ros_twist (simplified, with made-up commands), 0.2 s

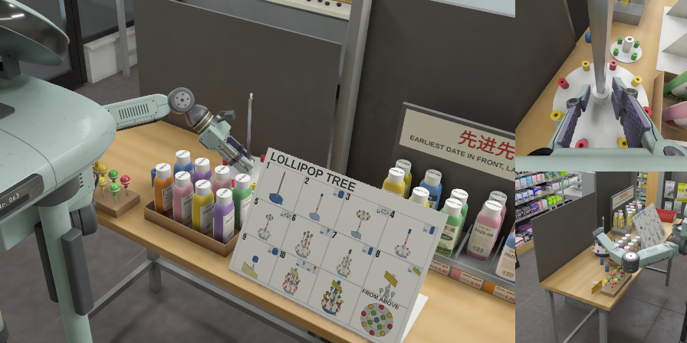R 793 -93 85, 22 -73 -65, -96 -29 0, 36. Base. Camera -383 -745 946, 74 39 -55, 49 -87 4

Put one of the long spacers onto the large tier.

twist: {linear: {x: -0.036, y: 0.123, z: 0.083}, angular: {x: 0.00, y: 0.00, z: 0.00}}
gripper: {position: 0.039}
cmd_vel: {linear: {x: 0.000, y: 0.000}, angular: {z: 0.00}}
